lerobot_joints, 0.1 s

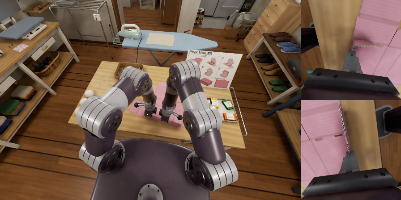R joints -25 58 0 121 6 1 -61, 361 -47 57, 1 1 -100, -99 17 -1, 2. L joints -22 28 56 80 0 16 -78, 380 62 60, 0 0 -100, 99 -17 0, 2. Torso joints 827. Base. Camera 10 10 849, 54 7 -84, 13 -99 0
{"right_j1.pos": -25.1, "right_j2.pos": 57.8, "right_j3.pos": -0.1, "right_j4.pos": 120.8, "right_j5.pos": 5.8, "right_j6.pos": 0.6, "right_j7.pos": -60.9, "right_grip.pos": 2, "left_j1.pos": -21.7, "left_j2.pos": 27.7, "left_j3.pos": 55.9, "left_j4.pos": 80.1, "left_j5.pos": -0.2, "left_j6.pos": 16.4, "left_j7.pos": -77.6, "left_grip.pos": 2, "t1.pos": 826.7, "forward.pos": 0.0, "left.pos": 0.0, "turn_left.pos": 0.0}

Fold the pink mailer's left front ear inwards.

{"right_j1.pos": -25.0, "right_j2.pos": 58.0, "right_j3.pos": 1.7, "right_j4.pos": 118.9, "right_j5.pos": 8.2, "right_j6.pos": 1.4, "right_j7.pos": -63.6, "right_grip.pos": 0, "left_j1.pos": -21.6, "left_j2.pos": 27.9, "left_j3.pos": 55.8, "left_j4.pos": 80.0, "left_j5.pos": 0.1, "left_j6.pos": 16.7, "left_j7.pos": -77.7, "left_grip.pos": 0, "t1.pos": 826.0, "forward.pos": -0.1, "left.pos": 0.1, "turn_left.pos": 0.0}
